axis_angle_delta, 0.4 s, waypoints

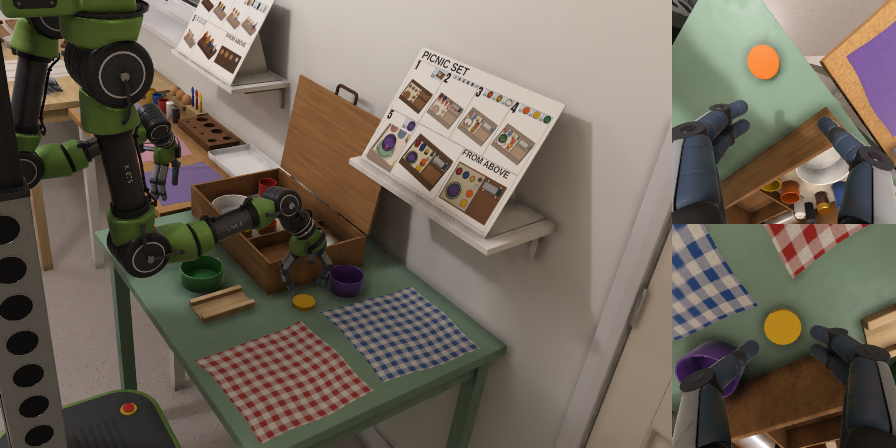R 521 -210 72, 0 0 -100, -94 34 0, 56, tips 0 -36 145, 12 36 147, -12 36 147. L 352 288 132, 0 0 -100, 71 71 0, 76, tips 0 47 146, 12 -47 147, -12 -46 147. Base. Camera -219 -1369 1027, 50 71 -49, 84 -53 9

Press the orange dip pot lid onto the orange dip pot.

right position: 0.0 0.0 0.0; gripper: 5.6; thumb: 0.0 0.0 0.0; index: 0.0 0.0 0.0; middle: 0.0 0.0 0.0
left position: -6.0 0.6 -5.0; rotation: 0.45 0.88 0.13 0.2; gripper: 6.6; thumb: 0.0 -0.4 0.0; index: 0.0 0.4 0.0; middle: 0.0 0.4 0.0
base: 0.0 0.0 0.0
